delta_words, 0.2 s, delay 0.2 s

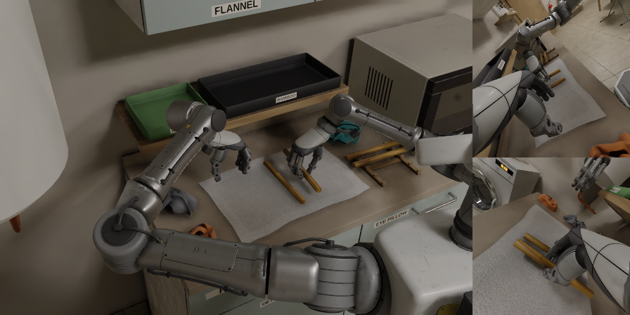R 207 951 1175, -6 100 -2, -90 -6 -42, 15, tips 16 37 133, 25 68 135, 7 68 135, -12 68 131. L -20 813 1003, 0 100 0, -85 0 -53, 60, tips 12 -13 134, 25 -89 135, 6 -89 135, -11 -89 131. Base. Camera 996, 0 61 80, 100 1 0

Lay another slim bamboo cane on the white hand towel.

R left 15 down 1 near 3 ccw 5 tipright 1 close 15t500518493i499490497m500495498r500497499 L right 0 open 1t500500500i500500500m500500500r500500500 B500500500
